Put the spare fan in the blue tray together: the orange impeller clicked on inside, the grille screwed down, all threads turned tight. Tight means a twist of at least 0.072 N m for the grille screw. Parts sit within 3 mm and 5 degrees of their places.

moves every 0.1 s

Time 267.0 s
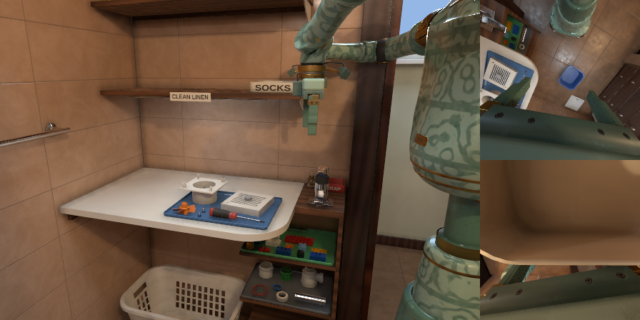C515 R569539568499600500508500600110e639485587 L545540465500600500493500400110e560459399

hold
L501500500
L503501502502498498500
L507502506505495495500
R501499499 L512502509509491492500e497508492
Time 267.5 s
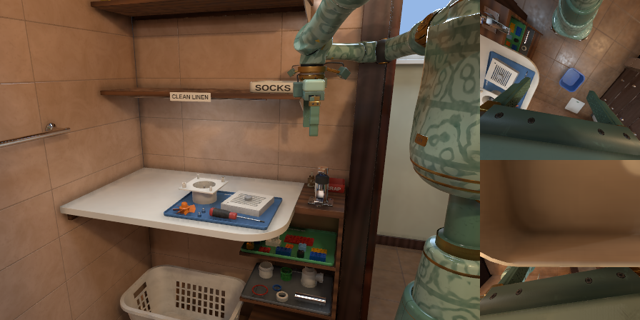C515 R569539568499600500508500600110e639485587 L546541466503600503496503400110e560460398

L516502513512488488500e497509489
L518500517515484485500e496514486
L520496521517479481500e496518481
L519491524519475477500e496522479
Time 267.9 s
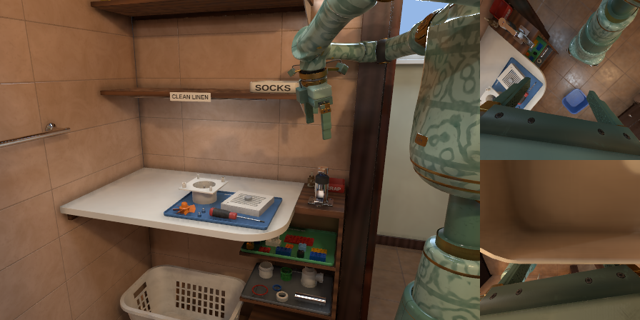C515 R569539568499600500508500600110e639485587 L553541473520594526522522405110e558465392

L515485526520470473500e497524475
R500500500 L508479526521466469500e499527473
L498474523521462465500e502531467
L484469518521458462500e505532464
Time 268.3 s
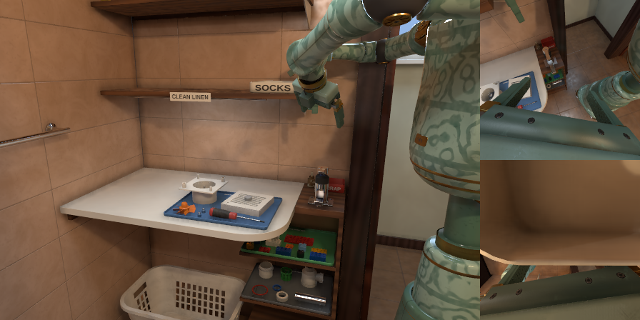C515 R569539568499600500508500600110e639485587 L557533484534568565574524437110e558476381

L470469509521455457500e508535463
L456472497520453453500e511534463
L443479482519451450500
L433491465518449447500
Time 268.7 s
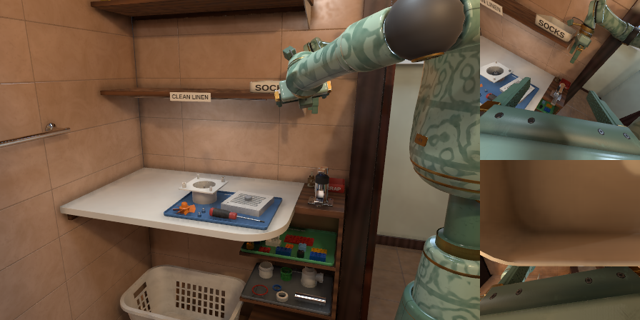C515 R569539568499600500508500600110e639485587 L539522483507528596596472501110e562490366

L429506448517449446500
L430522432517449444500
L439538418517449444500
L451553406515448445500e533522463
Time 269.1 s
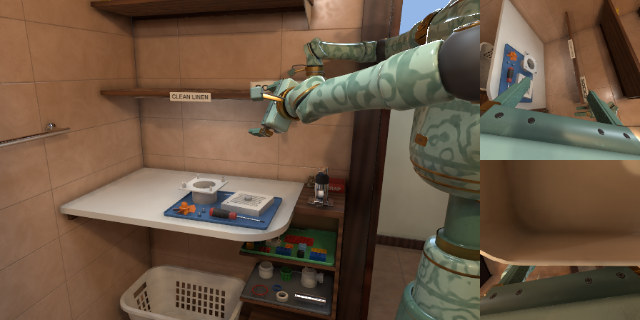C515 R569539568499600500508500600110e639485587 L510530456454522586526411537110e573501349

L470563399514449447500
L490569397513451449500
L509569398511452451500
L526565403508454455500e534503472
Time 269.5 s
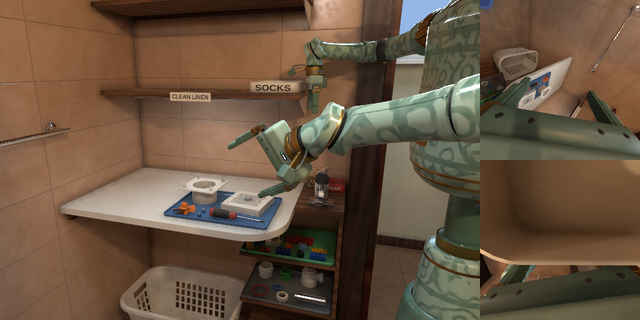C515 R569539568499600500508500600110e639485587 L505558413432555548439421505110e587506335

L541559410506457458500e534502475
L551551419504460461500e531497477
L557540429502463465500e527493480
L559530440501467468500e525492483
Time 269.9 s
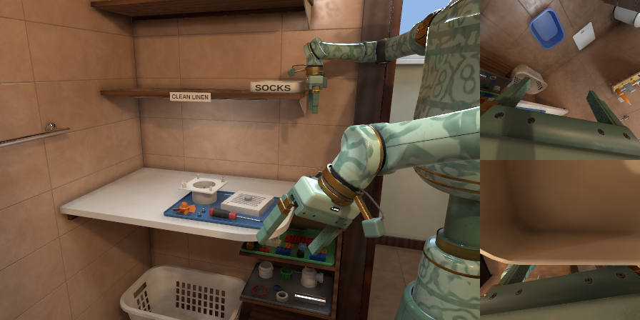C515 R569539568499600500508500600110e639485587 L525580378454587517418465455110e601505325

L558522448500471471500e521490486
L554515457498475475500e518490488
L549509466497479479500e514491491
L541504474498483483500e513491492
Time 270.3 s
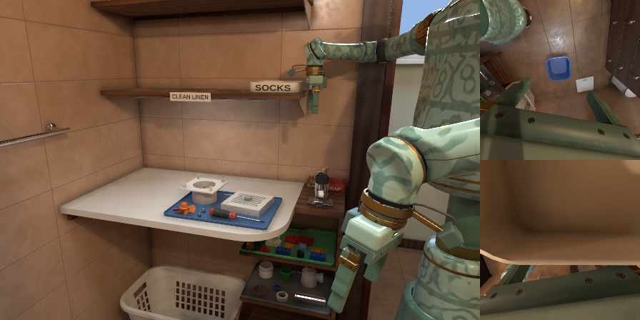C515 R569539568499600500508500600110e639485587 L548586359484599504433492426110e609501319

L533501480498487486500e510493494
L524500485498490489500e507496496
L515499491499494493500
L507499496
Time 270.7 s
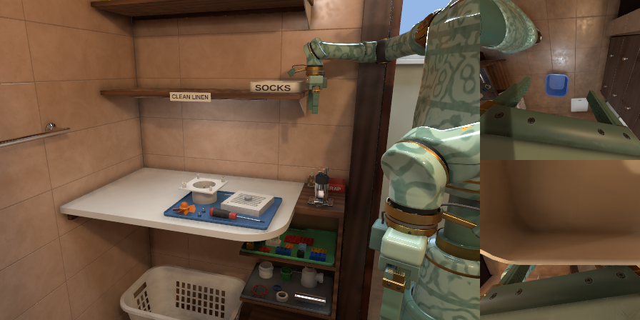C515 R569539568499600500508500600110e639485587 L559586353499600500445500417110e612498317

hold
hold
R501501497 L498500498500500500460
R506506483500499500500 L490502490500500500460
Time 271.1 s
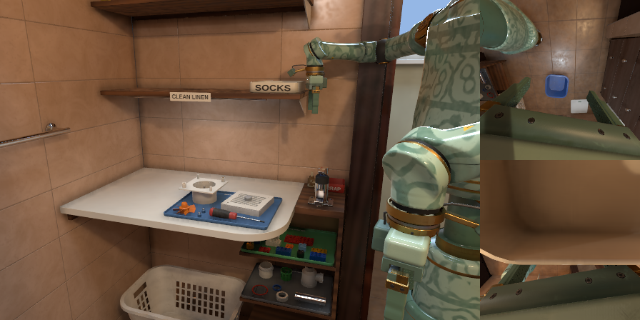C515 R569540567499600500508500600110e639485587 L559586352500600500445500417110e612498317

R511513466500497500500 L480503481500500500460
R515519452500496500500 L472504473
R517522444500496500500 L469505469
R518523442499495500500 L471505472
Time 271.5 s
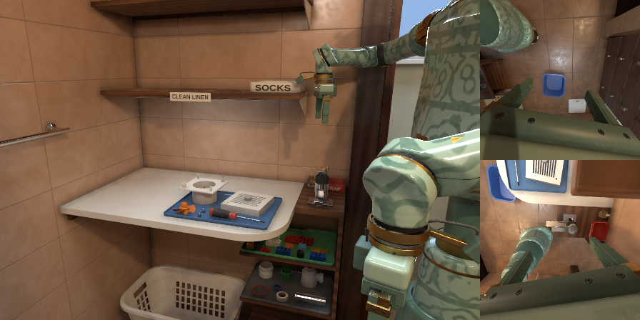C515 R575547549499600501503499600110e637490586 L548588342501600501445501417086e609501320

R518523442499495500500 L476504476499500501460
R518523442499495500500 L482503481499500501474
R518523442500495500500 L487502486
R519523442500495499500 L493501493
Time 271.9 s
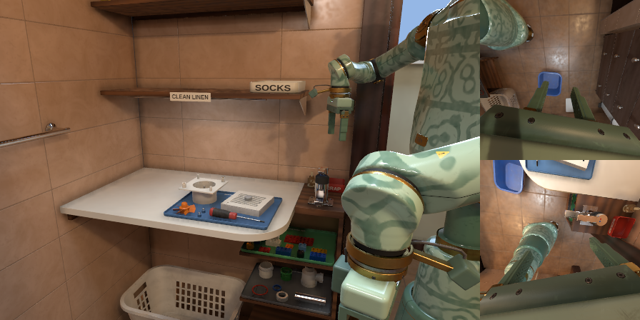C515 R582557524499600501496499600110e628506580 L540590334500600501445501417044e604504323

R518522443499496499500e476543470
R516520448499496500500
R514517456500496500500
R511512467500497500500
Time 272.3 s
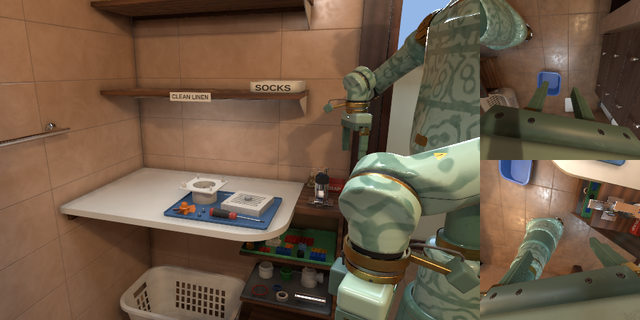C515 R589566502500600501489499599110e618522567 L539590333500600500445500417044e604504323

R508509477
R504505488499499500500 L500499500
hold
hold
